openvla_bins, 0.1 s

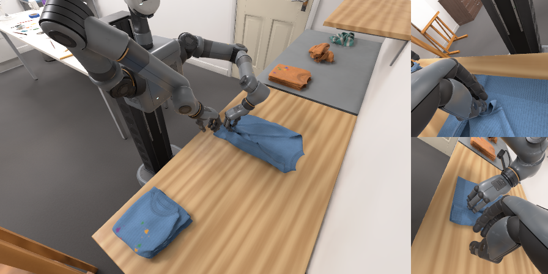R 7 -40 859, 1 69 73, 83 -41 38, 17, tips 17 32 123, 25 64 124, 6 65 124, -14 66 121. L 133 -59 1008, 3 68 73, 98 -16 11, 0, tips 15 -40 123, 24 -53 124, 6 -60 125, -14 -59 121. Camera 733, -3 -68 -73

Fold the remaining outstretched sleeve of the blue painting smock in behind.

128 128 128 128 128 128 54 128 124 129 128 130 129 128 129 129 128 128 128 125 128 128 128 128 128 77 128 128 128 128 127 128 128 128 128 128 128 128
